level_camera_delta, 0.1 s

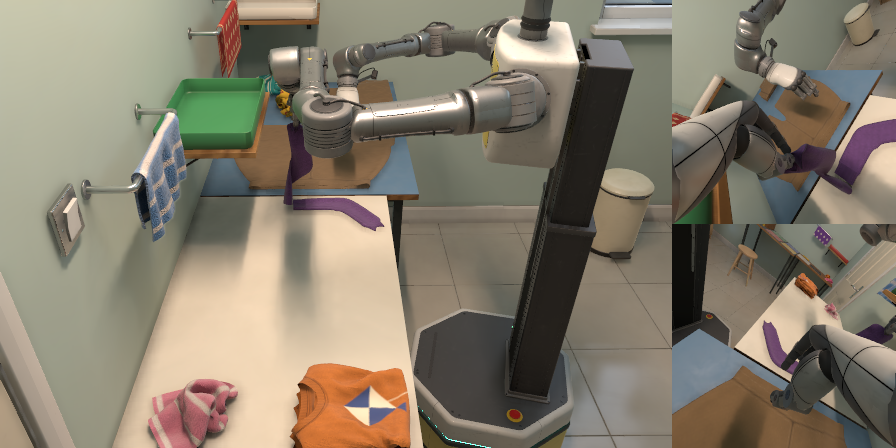R 47 821 1689, 0 100 0, -3 0 -100, 22, tips 14 24 134, 16 78 136, 7 47 80, -11 43 72. L -113 695 1522, -19 98 7, -36 0 -93, 0, tips 17 -43 133, 19 -58 134, 7 -49 68, -11 -47 60. Base. Camera 984, 0 57 82, 100 1 0

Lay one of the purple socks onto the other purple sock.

R500500500500500500499t500499500i500500500m500500499r500500499 L506512501500498500500t500489496i501509497m500501501r500500500 B500500500
